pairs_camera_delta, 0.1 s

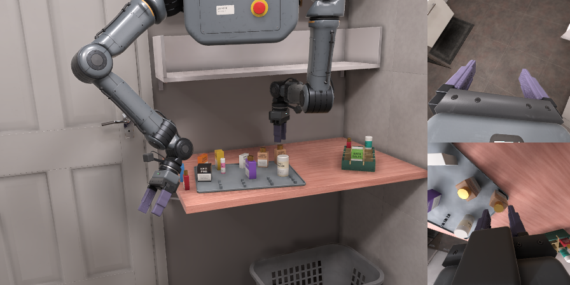R 283 -19 1670, 4 97 26, 54 -24 81, 40. L -190 201 1169, -39 86 -32, -54 7 84, 94. Base. Camera 536, -4 -97 -25

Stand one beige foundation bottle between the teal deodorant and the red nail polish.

R: position x=+2 y=+13 z=+3 rotation rx=-0.1 ry=+0.0 rz=+0.0
